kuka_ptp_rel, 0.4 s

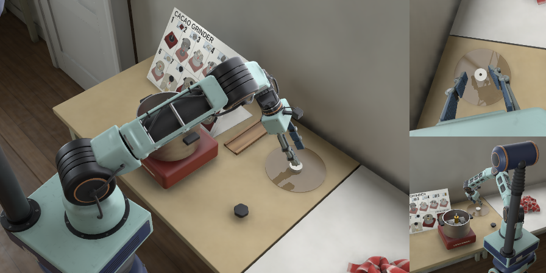R joints 31 68 35 79 -85 57 -62, 640 -236 75, 13 -51 -85, -97 -26 1, 62. Torso joints 446. Base. Camera -314 -543 1160, 56 39 -73, 58 -82 0

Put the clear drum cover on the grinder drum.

PTP_REL {A1 -0.12, A2 0.93, A3 -0.62, A4 -0.48, A5 -0.49, A6 -0.67, A7 0.32}
